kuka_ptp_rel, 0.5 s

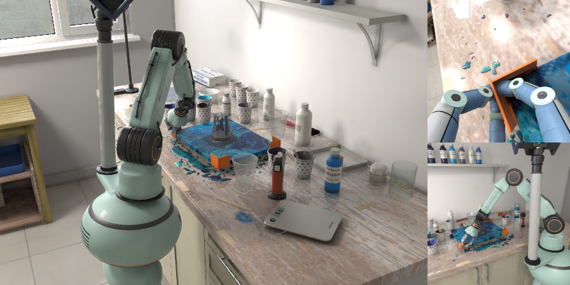R joints -48 35 109 78 25 31, 295 509 963, -7 62 -78, 56 -62 -54, 0, tips 0 -8 146, 10 0 143, -5 0 145. Torso joints 311. Base. Camera -422 -1382 1800, 40 82 -41, 89 -45 -2

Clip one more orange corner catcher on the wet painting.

PTP_REL {A1 0.84, A2 -2.21, A3 1.91, A4 2.37, A5 1.15, A6 -2.94}
GRIP(23.7)
